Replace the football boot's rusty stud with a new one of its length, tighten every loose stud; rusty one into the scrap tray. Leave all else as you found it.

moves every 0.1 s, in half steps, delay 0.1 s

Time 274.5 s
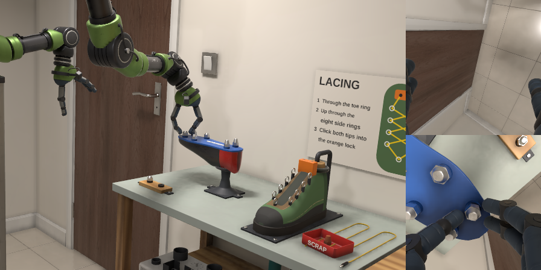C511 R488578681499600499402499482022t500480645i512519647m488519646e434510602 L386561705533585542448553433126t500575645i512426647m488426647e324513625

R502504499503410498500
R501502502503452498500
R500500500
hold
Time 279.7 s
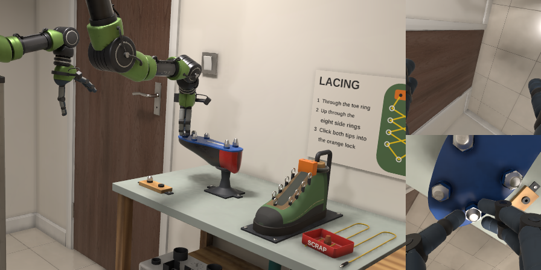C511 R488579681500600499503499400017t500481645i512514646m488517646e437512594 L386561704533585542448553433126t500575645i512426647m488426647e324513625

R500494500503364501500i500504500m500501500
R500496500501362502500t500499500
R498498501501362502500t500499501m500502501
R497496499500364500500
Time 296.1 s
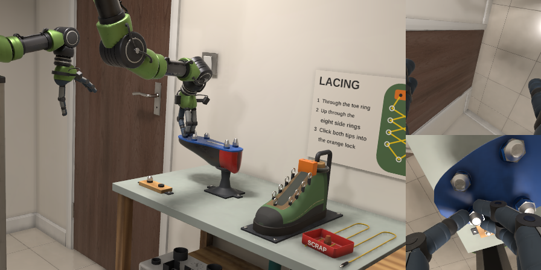C511 R488581682501600500548500412006t500488644i512508645m488514646e443509599 L387561705533585542448553433126t500575645i512426647m488426647e324513625

hold
hold
R495498492t500512495i500492497m500489496
R496496493500498500500t500499500i500500499m500499500
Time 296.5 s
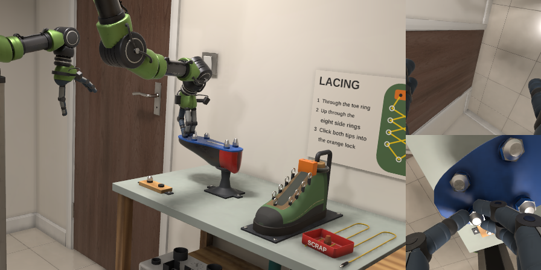C511 R488581682501600500547500412006t500487644i512508645m488514646e443509599 L387561705533585542448553433126t500575645i512426647m488426647e324513625

R496494493500496500500t500499500i500502500m500502500
R496492493498490501500t500498500i500503500m500503500
R497492495499478503500t500497500i500505500m500504500
R497492495499466503500
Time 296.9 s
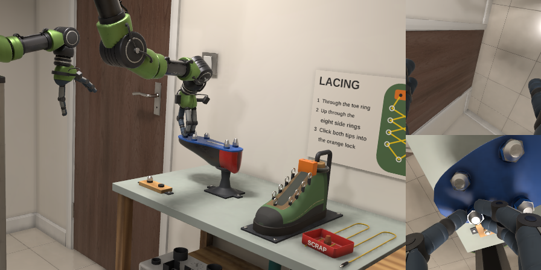C511 R488580681501600500551500414012t500484645i512510646m488516646e443509599 L386561705533585542448553433126t500575645i512426647m488426647e324513625

R497496495500458500500i500504500
R496496498500454500500t500500499
R497498499500454500500
R500500500500458500500t500501500
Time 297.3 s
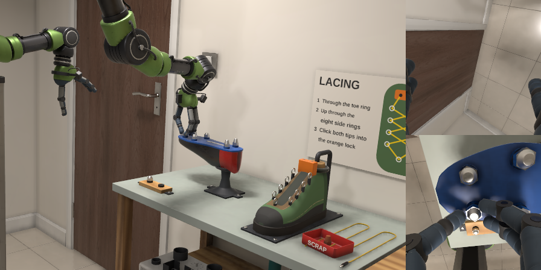C511 R488579681500600500571500430017t500483644i512515646m488519647e446507602 L386561704533585542448553433126t500575645i512426647m488426647e324513625

R499500498500470500500i500499500
Rt500499501i500503500
Rt500498501i500504501
Rt500497501m500501500
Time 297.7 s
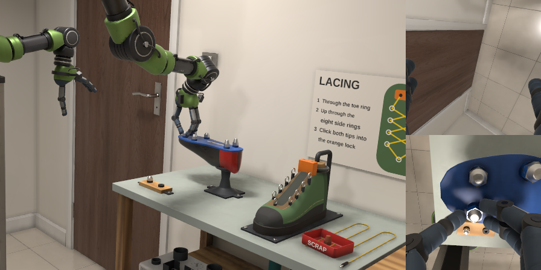C511 R488580681500600500582500443017t500483644i512516646m488519647e449504605 L386561705533585542448553433126t500575645i512426647m488426647e324513625

hold
R499496498500504500500t500495500i500505500m500504500
R499486498500520500500t500490500i500509500m500509500
R499472498500538500500
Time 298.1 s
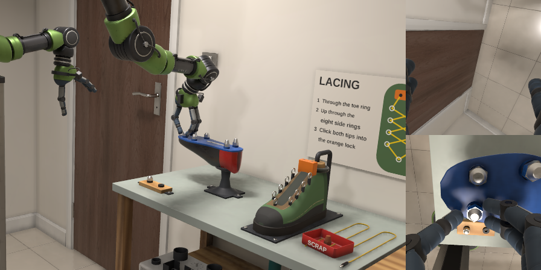C511 R488579681500600500581500442025t500478645i512521646m488521647e449504605 L386561704533585542448553433126t500575645i512426647m488426647e324513625

R499454498500550500500i500506500
R497444495502552499500
R486444478506538499500
R472452454513518494500
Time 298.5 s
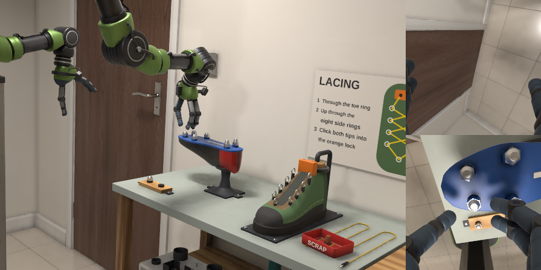C511 R488571680500600500561500421040t500471645i512528647m488528647e444508600 L386561705533585542448553433126t500575645i512426647m488426647e324513625

R458454432517506489500
R450452420520500487500
R447448415520500487500
R447450415519498488500
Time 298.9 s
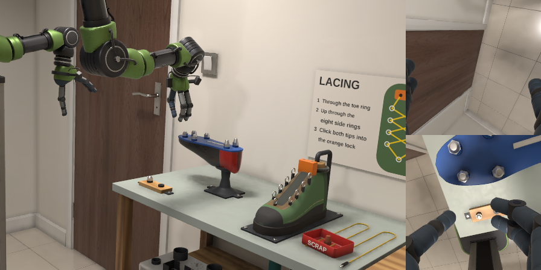C511 R481563669507599511557505418040t500471645i512528647m488528647e433515585 L386561705533585542448553433126t500575645i512426647m488426647e324513625

R455456424
R461462437
R470470452502500499500
R478478464
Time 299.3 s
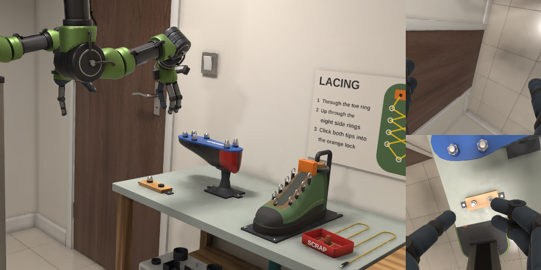C511 R473555657511598518558508419040t500471645i512528647m488528647e421518571 L386561704533585542448553433126t500575645i512426647m488426647e324513625

R486486478
R493494488
hold
hold
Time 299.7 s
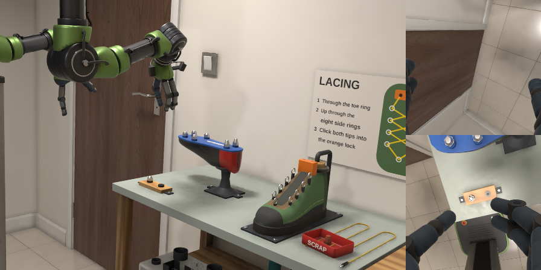C511 R471553653511598518558509419040t500471645i512528647m488528647e417518567 L386561705533585542448553433126t500575645i512426647m488426647e324513625

hold
hold
hold
hold
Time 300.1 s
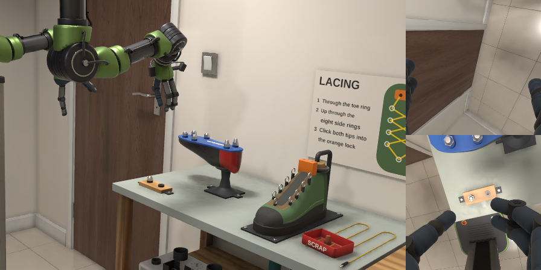C511 R471553653511598518558509419040t500471645i512528647m488528647e417518567 L386561705533585542448553433126t500575645i512426647m488426647e324513625

hold
hold
hold
hold
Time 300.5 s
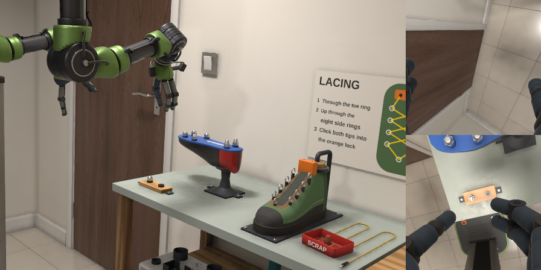C511 R471553653511598518558509419040t500471645i512528647m488528647e417518567 L386561704533585542448553433126t500575645i512426647m488426647e324513625

hold
hold
hold
hold
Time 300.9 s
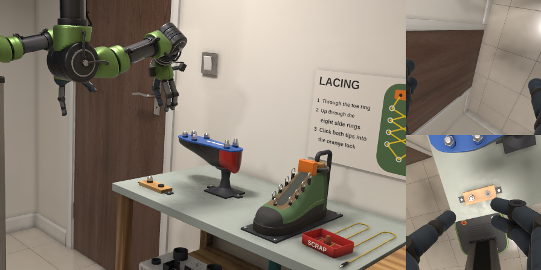C511 R471553653511598518558509419040t500471645i512528647m488528647e417518567 L386561704533585542448553433126t500575645i512426647m488426647e324513625

hold
hold
hold
hold
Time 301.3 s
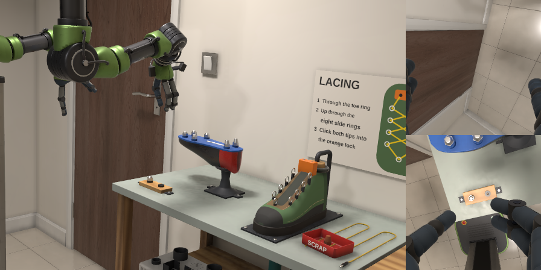C511 R471553653511598518558509419040t500471645i512528647m488528647e417518567 L386561704533585542448553433126t500575645i512426647m488426647e324513625

done
